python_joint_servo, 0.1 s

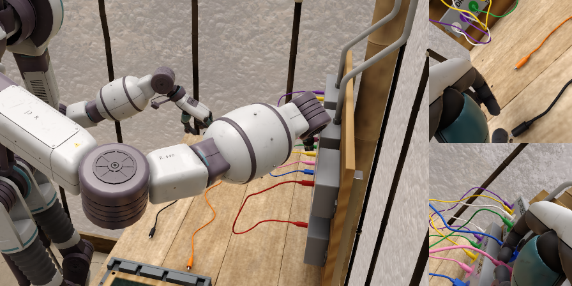R joints 75 34 -70 76 107 -44 -56, 821 -26 262, 27 28 -92, 19 92 34, 0, tips 26 44 133, 28 69 136, 9 55 78. L joints -3 16 13 123 23 -74 -23, 500 362 48, 12 18 -98, -95 30 -6, 12, tips 24 -36 133, 26 -81 135, 9 -55 93. Torso joints 569. Base. Camera 571 -1038 872, -1 85 -52, 100 2 0
right.servo_j([1.317, 0.592, -1.230, 1.326, 1.865, -0.767, -0.982])
right.gripper.move(0.000)
right.move_thumb(0.026, 0.044, 0.133)
right.move_index(0.028, 0.069, 0.136)
right.move_middle(0.009, 0.055, 0.078)
left.servo_j([-0.059, 0.275, 0.227, 2.152, 0.401, -1.284, -0.401])
left.gripper.move(0.012)
left.move_thumb(0.024, -0.036, 0.133)
left.move_index(0.026, -0.081, 0.135)
left.move_middle(0.009, -0.055, 0.093)
torso.move(0.569)
base.move(0.000, 0.000, 0.000)

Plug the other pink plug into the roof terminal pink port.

right.servo_j([1.318, 0.585, -1.222, 1.302, 1.875, -0.779, -1.000])
right.move_thumb(0.028, 0.069, 0.118)
right.move_index(0.032, 0.046, 0.120)
right.move_middle(0.009, 0.055, 0.079)
left.servo_j([-0.056, 0.274, 0.225, 2.149, 0.398, -1.285, -0.401])
